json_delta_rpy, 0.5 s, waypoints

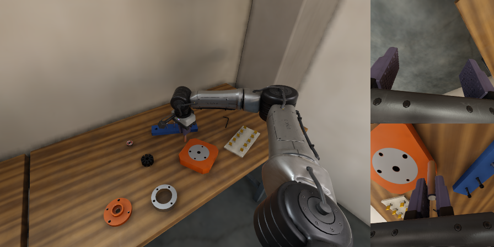R 334 -643 986, -5 -9 -99, 85 -53 1, 13. L 517 82 1158, 0 0 -100, 0 -100 0, 94. Base. Head -75 40. Camera 182 -82 1516, 20 -74 -65, -97 -26 0

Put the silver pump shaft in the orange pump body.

{"right": {"position": {"x": -72.9, "y": 32.2, "z": -8.0}, "rotation": {"roll": 0.1, "pitch": 0.3, "yaw": -14.1}, "grip": 0.00}, "left": {"position": {"x": -0.4, "y": 0.6, "z": 0.0}}}
